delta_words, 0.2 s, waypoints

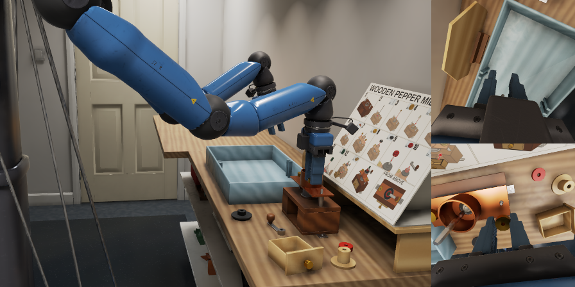R 259 353 1134, 0 100 0, 19 0 -98, 26. L 207 302 1495, 30 95 -2, -88 26 -39, 25. Base. Camera 505, 1 23 97, 100 -2 0

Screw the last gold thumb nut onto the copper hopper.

R right 15 down 2 away 3 ccw 3 close 26 L right 0 B500500500
